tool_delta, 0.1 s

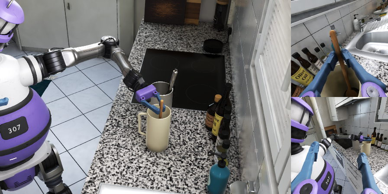R -481 707 963, 57 7 82, 73 41 -55, 100. L 85 937 1168, 56 16 -81, -83 9 -55, 11. Camera 1181, 2 60 80, 100 -3 0

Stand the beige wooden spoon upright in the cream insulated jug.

R500500500 L498500500500500500495
